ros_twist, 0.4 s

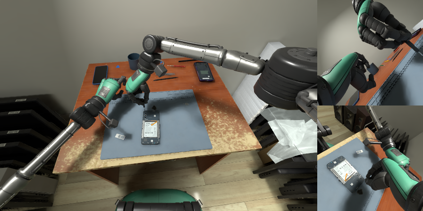R 480 65 843, -6 -21 -98, -30 94 -18, 0, tips 17 38 124, 21 50 122, 4 48 119, -9 33 67, -19 34 62. L 578 161 825, 74 -24 -63, -54 37 -76, 10, tips 17 -29 107, 18 -65 108, 7 -44 74, -10 -41 65, -21 -40 59. Base. Head 0 44. Camera 148 0 1257, 60 0 -80, 0 -100 0

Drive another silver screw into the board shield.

right_twist: {linear: {x: 0.000, y: -0.002, z: 0.000}, angular: {x: 0.00, y: 0.00, z: -0.27}}
right_gripper: {position: 0.000}
right_thumb: {thumb_x: 0.000, thumb_y: 0.000, thumb_z: 0.000}
right_index: {index_x: 0.000, index_y: 0.000, index_z: 0.000}
right_middle: {middle_x: 0.000, middle_y: 0.000, middle_z: 0.000}
right_ring: {ring_x: 0.000, ring_y: 0.000, ring_z: 0.000}
right_little: {little_x: 0.000, little_y: 0.000, little_z: 0.000}
left_twist: {linear: {x: 0.000, y: 0.000, z: 0.000}, angular: {x: 0.00, y: 0.00, z: 0.00}}
left_gripper: {position: 0.010}
left_thumb: {thumb_x: 0.000, thumb_y: 0.000, thumb_z: 0.000}
left_index: {index_x: 0.000, index_y: 0.000, index_z: 0.000}
left_middle: {middle_x: 0.000, middle_y: 0.000, middle_z: 0.000}
left_ring: {ring_x: 0.000, ring_y: 0.000, ring_z: 0.000}
left_little: {little_x: 0.000, little_y: 0.000, little_z: 0.000}
cmd_vel: {linear: {x: 0.000, y: 0.000}, angular: {z: 0.000}}
head: {pan: 0.00, tilt: 0.00}
